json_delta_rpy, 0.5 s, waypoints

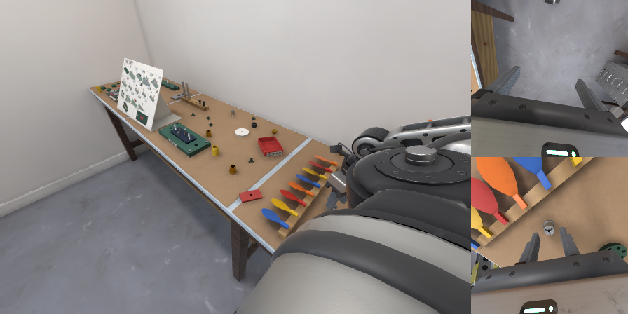R 102 -490 834, 0 -1 -100, -38 -93 1, 40. L 449 187 1144, 0 0 -100, 0 100 0, 110. Base. Head -46 40. Camera 99 -61 1267, 53 -55 -64, -72 -70 0

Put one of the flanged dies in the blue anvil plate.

{"right": {"position": {"x": 2.3, "y": -0.9, "z": -28.6}, "rotation": {"roll": 0.0, "pitch": 0.1, "yaw": 0.0}}, "left": {"position": {"x": -0.1, "y": 0.0, "z": 0.0}}, "base": {"forward": 0.1, "left": 0.0, "turn_left": 0.0}, "head": {"pan": 0.1, "tilt": 0.0}}
